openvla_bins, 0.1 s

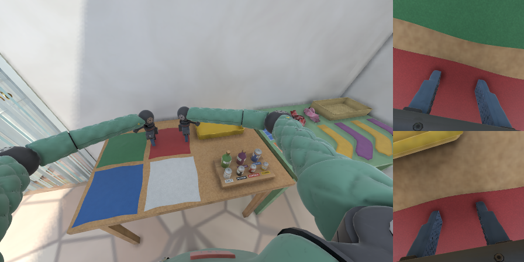R -75 46 946, 0 74 68, 16 67 -73, 49. L -297 72 917, 0 74 68, -17 -67 72, 49. Base. Head -12 42. Camera 693, 0 -74 -68

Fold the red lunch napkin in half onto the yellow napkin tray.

128 129 129 128 128 128 114 128 129 129 128 128 128 114 128 128 128 128 128
